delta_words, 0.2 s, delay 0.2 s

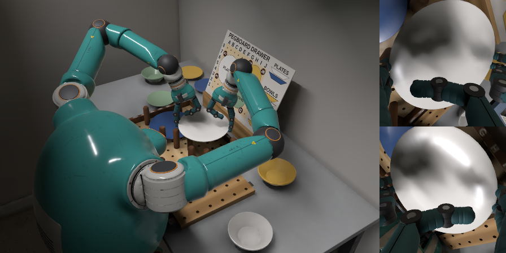R 71 790 1036, -39 92 6, 91 39 -16, 35, tips 0 25 111, 12 77 145, -12 77 145. L 9 791 1050, 39 92 -6, 90 -40 -17, 34, tips 0 -25 112, 12 -76 146, -12 -77 146. Base. Camera 974, -1 62 78, 100 2 0

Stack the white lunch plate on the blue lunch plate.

R left 2 up 1 near 1 tipleft 1 close 15t500500500i502490504m499491503 L right 5 up 2 near 2 tipright 1 close 15i502507503m498511504 B506513538
